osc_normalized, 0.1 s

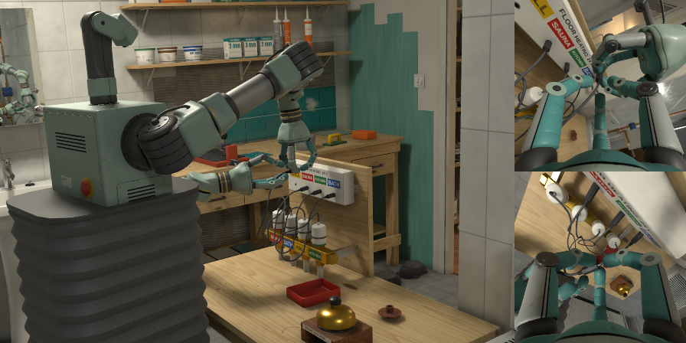R 566 -89 305, 9 -5 -99, 0 -100 5, 12, tips 0 -15 132, 11 6 132, -12 6 132. L 519 -64 309, 86 -50 7, 1 16 99, 25, tips 0 21 146, 18 -11 147, -18 -11 147. Base. Camera -637 -1254 662, 65 73 -20, 74 -67 -6

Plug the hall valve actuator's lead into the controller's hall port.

[0.000, 0.000, 0.000, 0.000, 0.000, 0.000, 1.00, 0.000, 0.000, 0.000, 0.000, 0.000, 0.000, 0.000, 0.000, 0.000, 0.022, -0.006, -0.004, -0.005, -0.017, -0.016, 0.83, 0.000, 0.000, 0.000, -0.007, 0.004, 0.002, 0.007, 0.004, 0.003, 0.000, 0.000, 0.000]
